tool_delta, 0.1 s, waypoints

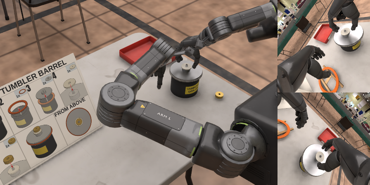R 200 917 1238, -2 100 2, -78 -3 63, 52, tips 15 13 124, 24 81 125, 6 80 125, -10 40 66, -21 39 59. L 74 914 1123, 0 100 -3, 20 -3 -98, 60, tips 15 -9 125, 21 -84 125, 4 -85 125, -13 -85 122, -27 -87 109. Base. Camera 1062, 0 66 75, 100 -1 0

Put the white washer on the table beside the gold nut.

R499499516501499500499t500499500i500500500m500500500l500500500 L500500500500500500499t500500500i500500499r500500500 B500500500
